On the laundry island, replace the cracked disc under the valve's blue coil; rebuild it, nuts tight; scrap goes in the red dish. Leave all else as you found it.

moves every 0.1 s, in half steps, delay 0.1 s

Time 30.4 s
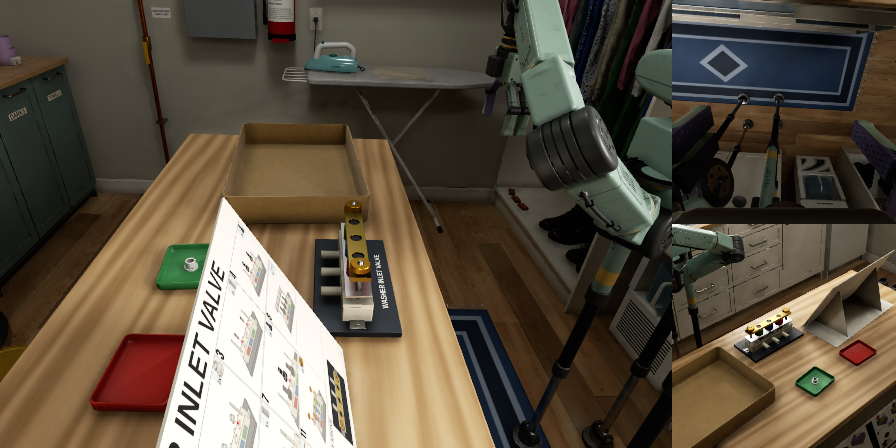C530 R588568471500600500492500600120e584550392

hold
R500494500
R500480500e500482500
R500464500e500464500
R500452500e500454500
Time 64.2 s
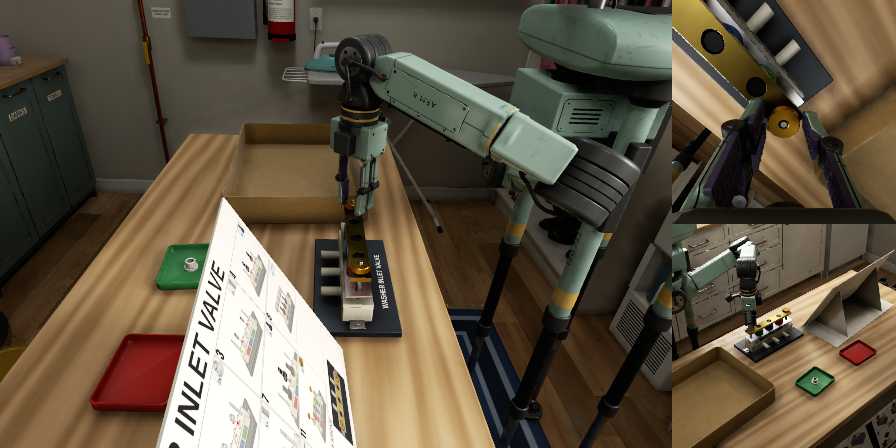C530 R512591427500600500423500564036e584556379

hold
hold
hold
R501500498500492500500
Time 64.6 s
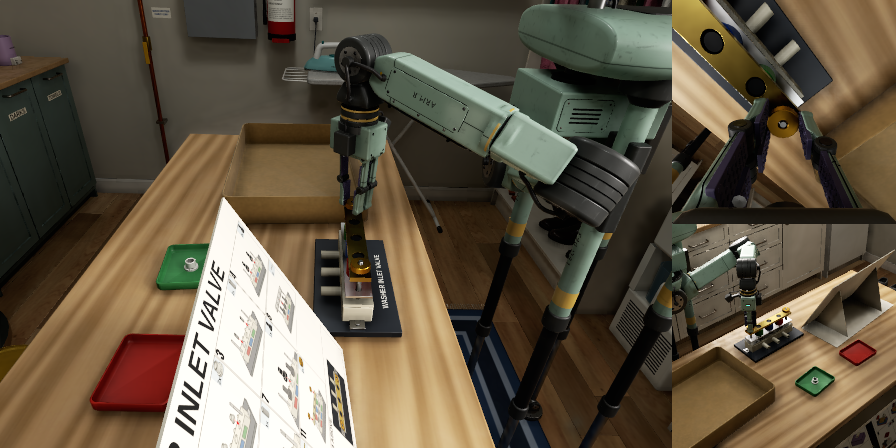C530 R512591427500600500423500564028e584556379

R501500498498456499500e514472508
R501500498498414499500
R501500498500392500500e518462513
R501500498500388500500e508484506
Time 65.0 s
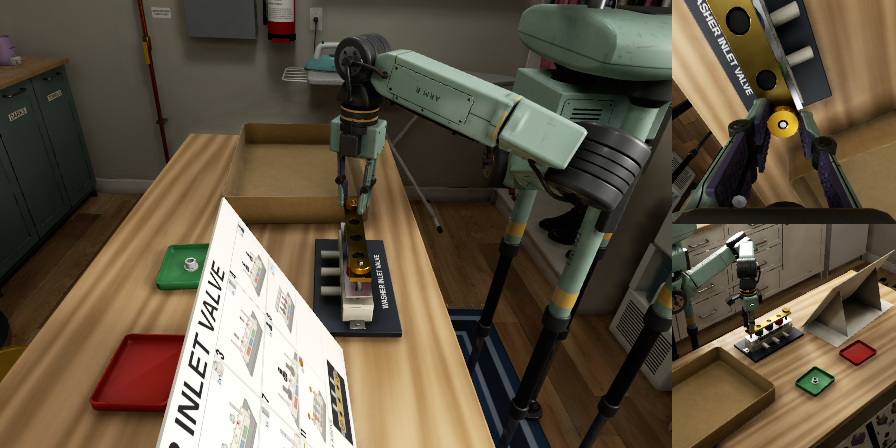C530 R512591427500600500404500529027e586552381

R501500498500388500500e502498501
R500500500500388500500e497502500
R500500500500388500500e503494502
R502500501500390500500e502498501
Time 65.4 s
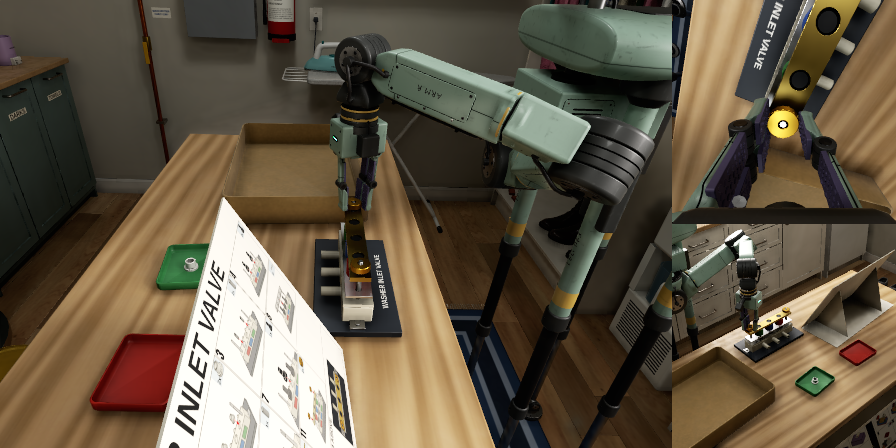C530 R512591427500600500414500450027e587550381

R502500501500390500500e497506498
R500500500500390500500e500500500
R500500500500390500500e497500500
R500500500500390500500e497506498
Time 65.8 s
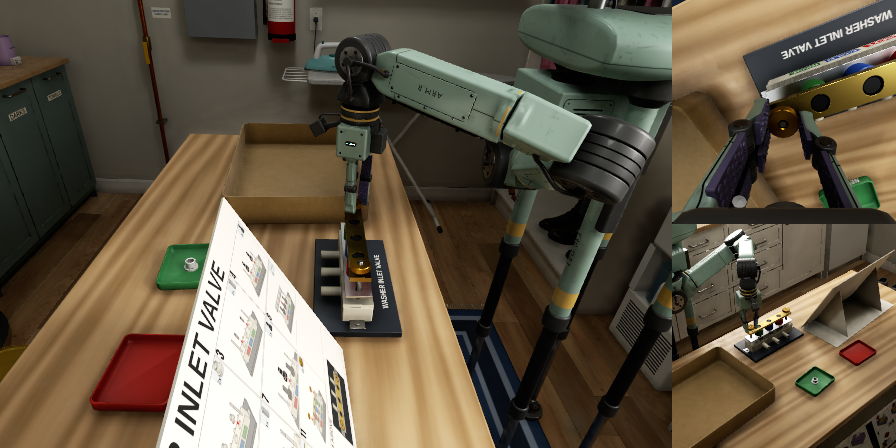C530 R512591427500600500476500403027e588549381

R500500500500388500500e500500500
R499500502500388500500e500500500
R499500502500392500500e502496501
R499500502500392500500e500498500
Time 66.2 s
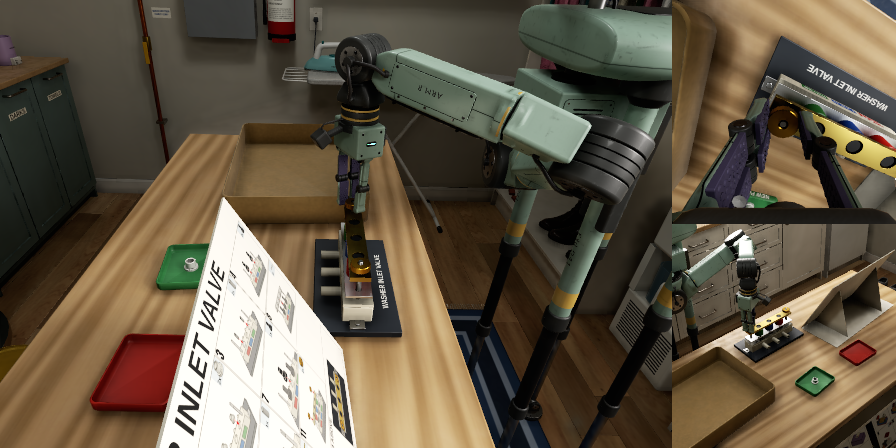C530 R512591427500600500554500416027e587550381

R499500502500388500500e497506498
R499498502500384500500e500500500
R497498500500386500500e500494503
R497496500500386500500e498502499
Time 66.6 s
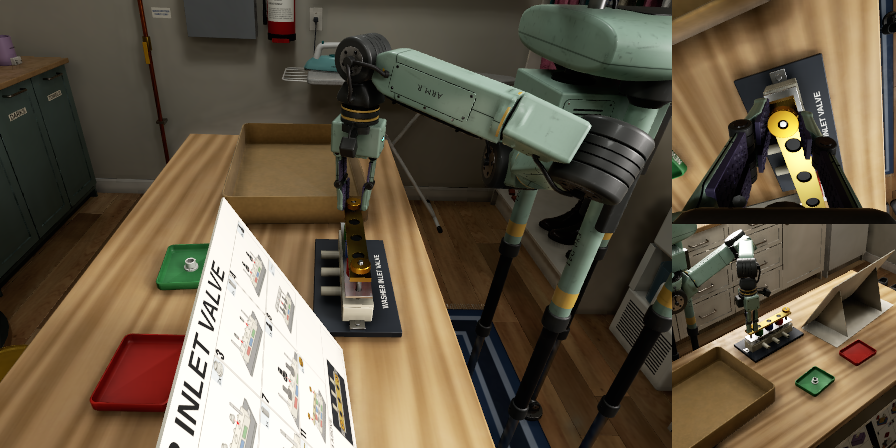C530 R512591427500600500596500472027e587550381

R498496499500384500500e500494503
R498494499500392500500e500494503
R500496500499430502500e500500500
R498500499499474502500
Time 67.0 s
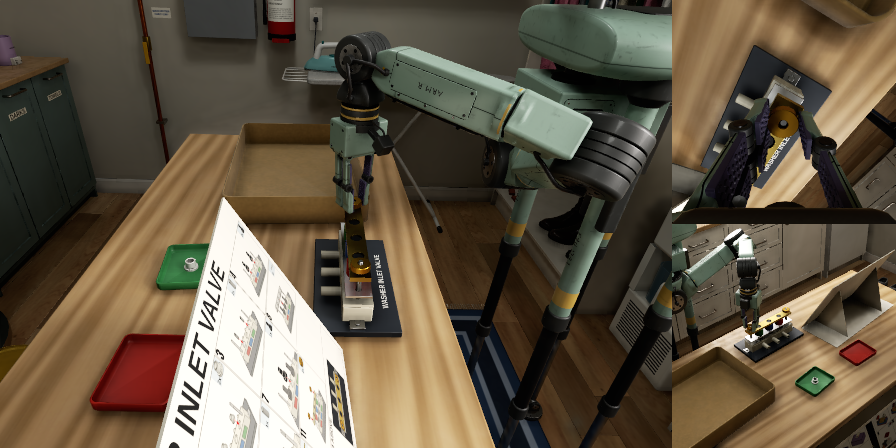C530 R512590427500600500586499551027e588549382

R500500500
hold
hold
hold
R500484500
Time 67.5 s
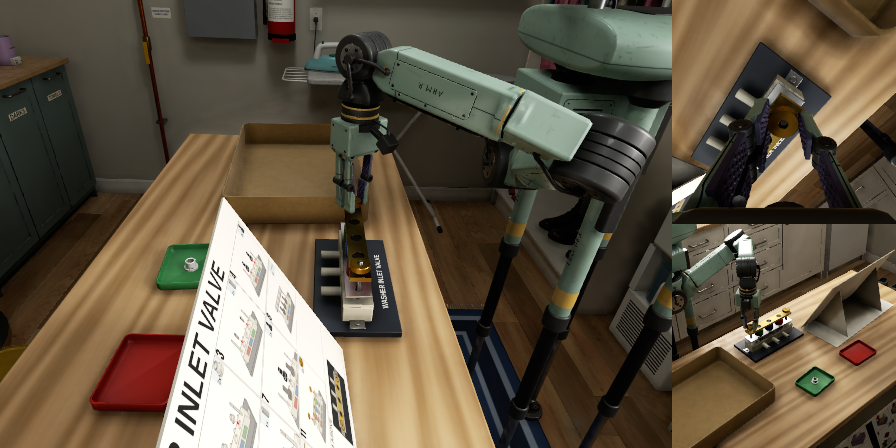C530 R512590427500600500580500560027e588549382

R498470499500504500500
R496464499500528500500
R493466503500556500500
R488474503498584499500
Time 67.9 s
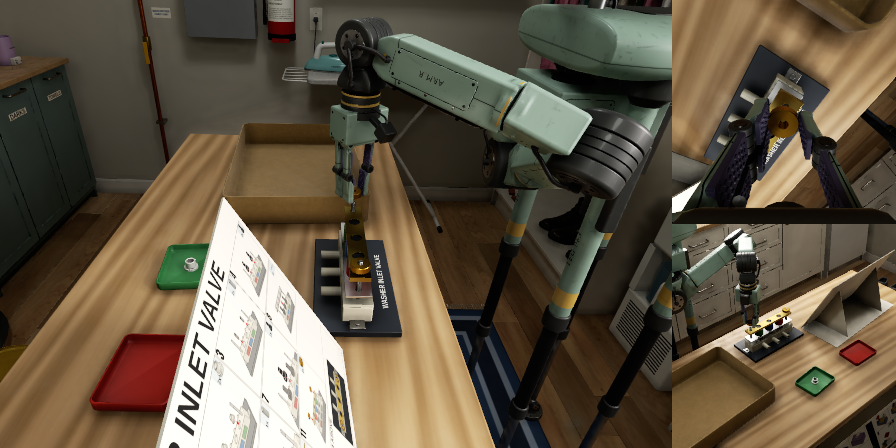C530 R511584427500600500587500549027e587548382

R480486503498602499500e461518499
R472500505500608500500e463514503
R467510505500610500500e467506505
R460522508500612500500e465506507
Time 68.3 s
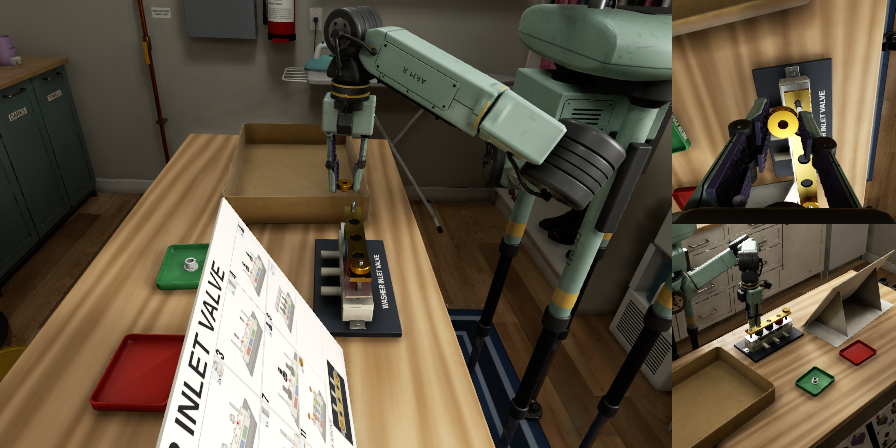C530 R507582428500600500598500478027e579552382

R453530508500612500500e461514506
R453540508500612500500e462518505
R454544506500612503500e465520504
R458546507500614503500e474510506
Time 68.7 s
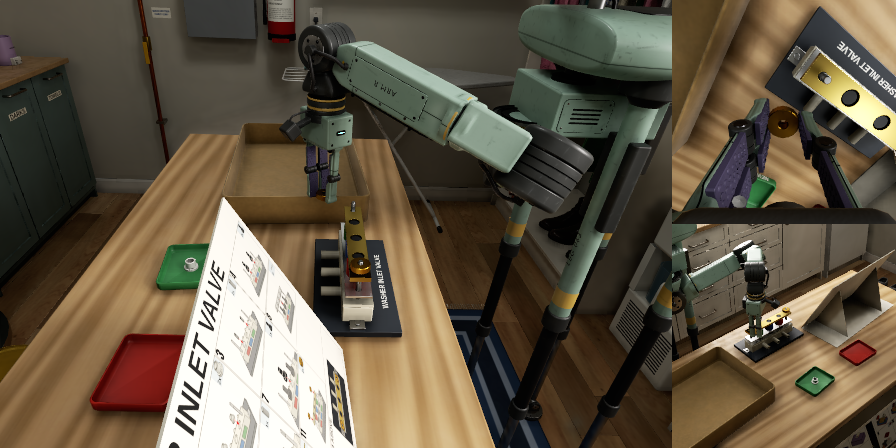C530 R497589429501600500550500414027e571554383

R460546508502612501500e469520505
R463548508500612500500e469520505
R464552506500610500500e472524505
R467552505499612502500e474534501
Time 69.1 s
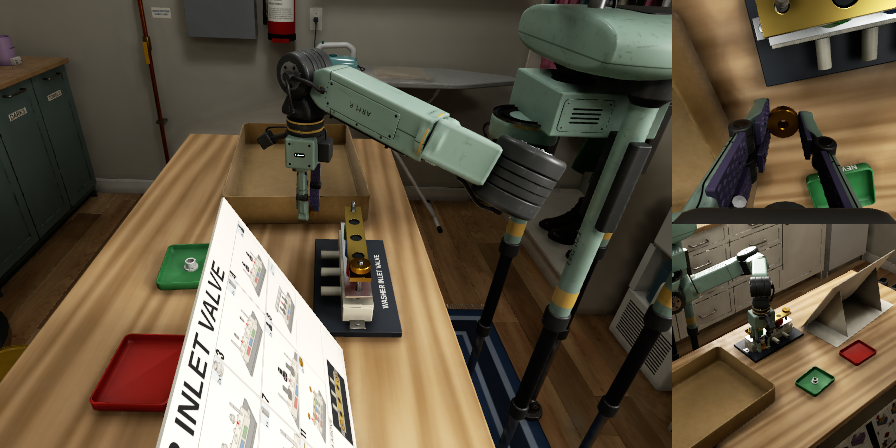C530 R490598431501600500482501402027e564558384

R469552505500612503500e480520503
R475552504502614501500e484520501
R482546502500610500500
R489538502500596500500
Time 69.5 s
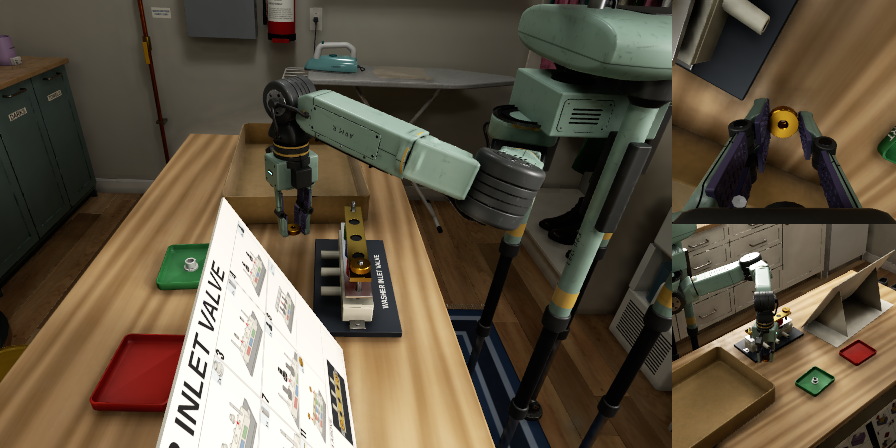C530 R483610432501600500411501455027e559563385

R494528501500574500500
R499524502500542500500
R500524500500516500500
R500516500
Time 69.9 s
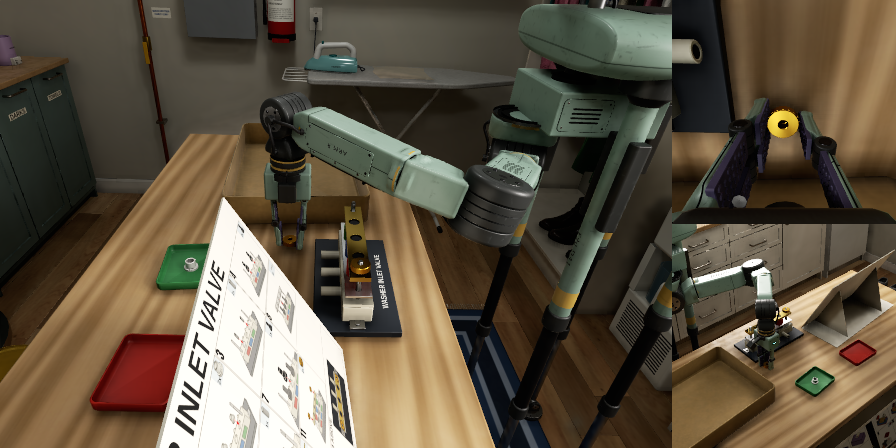C530 R482616432501600500400501497027e557569385

hold
hold
R500502500500500500512
hold
hold
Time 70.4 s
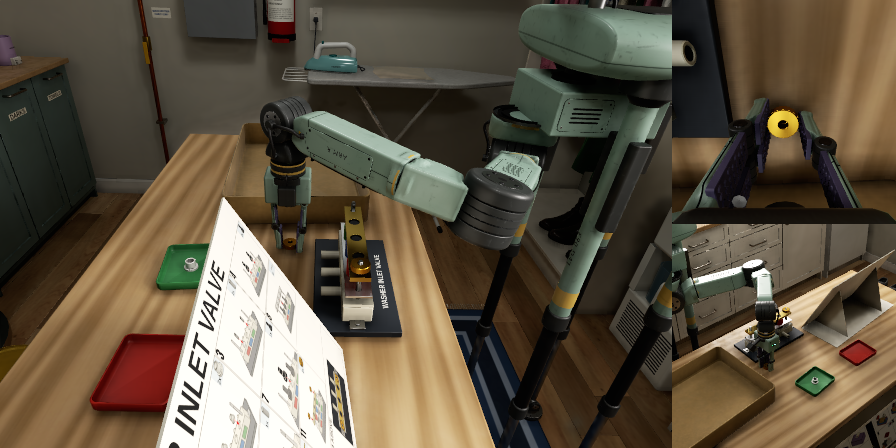C530 R482618432500600500400500498028e557570384

hold
hold
hold
R500490500
R500474500
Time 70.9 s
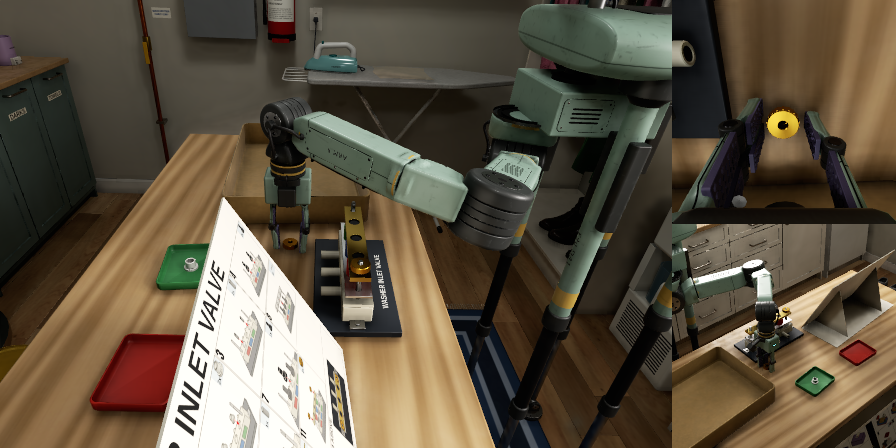C530 R482618432501600500400501498040e557571384

R505452494500508500500e512458504
R511430481500522500500e525440503
R521420464500538500500
R534422446500552500500
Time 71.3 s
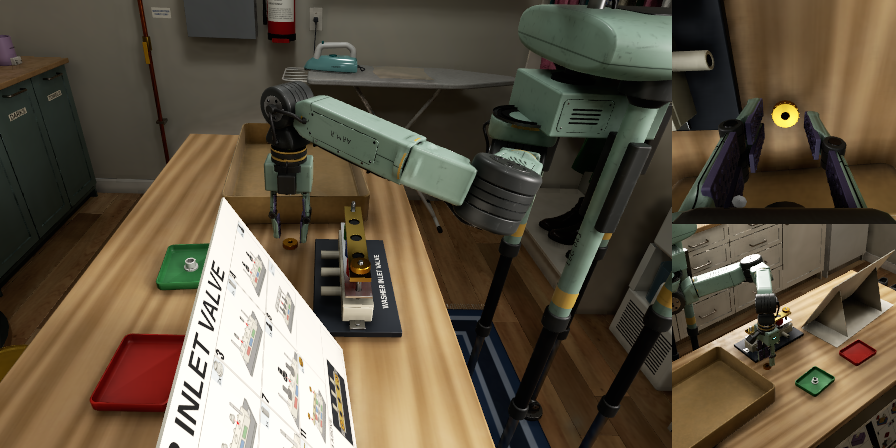C530 R483609430500600500400500505040e559563385

R542434432500558500500e559474483
R546442422500560500500e568468485
R548448419500560500500e567476486
R550458417501560498500e567478489
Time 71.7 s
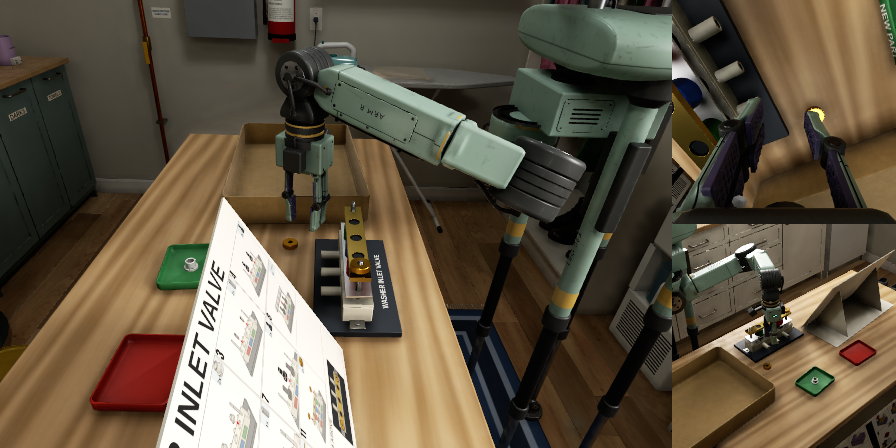C530 R490595419500600500408500539040e571557382

R552464414500560497500e564486490
R554468411498562499500e567486492
R553478413498560499500e563490494
R553488413498560499500e557504492
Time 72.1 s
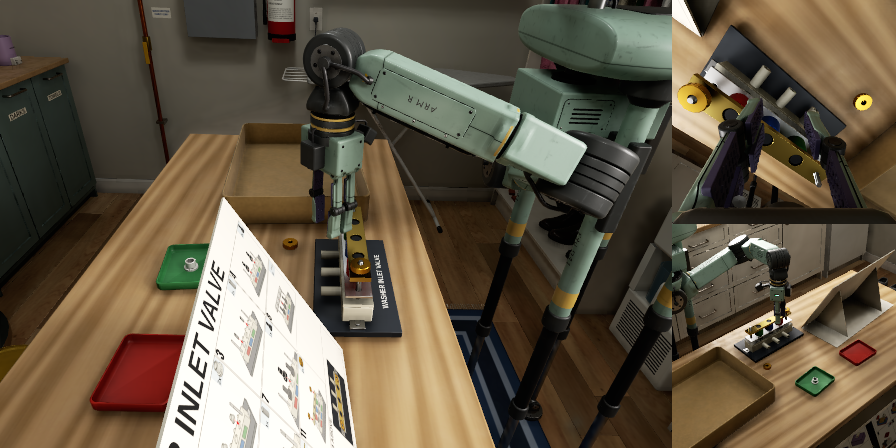C530 R501586401500600500434500575040e586554380

R546496422500556500500
R535504441500546500500e533516492
R521506464498532499500e521502498
R511504485498516499500e509494501
